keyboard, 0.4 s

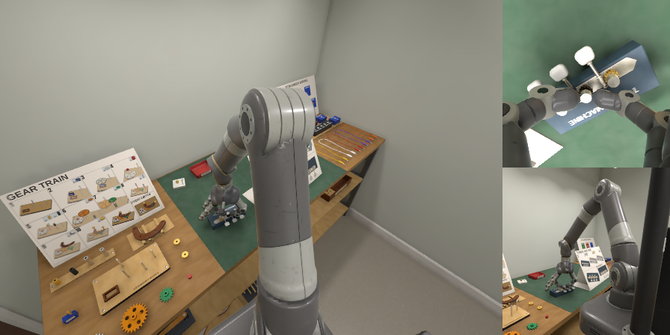R -99 719 536, 0 100 0, -99 0 10, 15, tips 0 -20 157, 30 109 169, 0 18 160, -30 110 169. Base. Camera 766, 0 65 76, 100 0 0

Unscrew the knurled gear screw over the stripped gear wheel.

> e45 thumb 0 -1 1 index 0 10 -8 ring 0 11 -9
